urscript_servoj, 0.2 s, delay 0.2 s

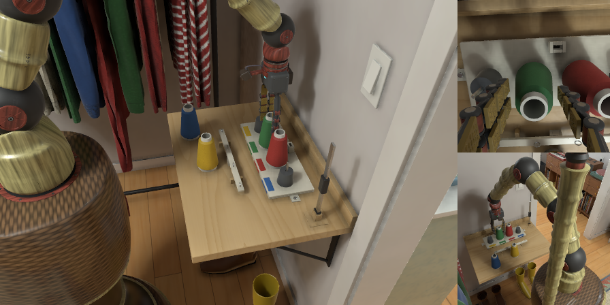R joints -4 25 28 83 1 43 13, 662 66 106, 0 0 -100, -16 -99 0, 62. Torso joints 245. Base. Camera 221 -722 786, 27 69 -67, 93 -37 0
servoj([-0.0781, 0.4427, 0.4837, 1.4495, 0.0163, 0.7468, 0.2262])
rq_move(136)
set_torso([0.245])
set_base([0.000, 0.000, 0.0000])

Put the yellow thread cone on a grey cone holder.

servoj([-0.0781, 0.4293, 0.4795, 1.4554, 0.0160, 0.7577, 0.2266])
set_base([0.000, 0.000, 0.0001])
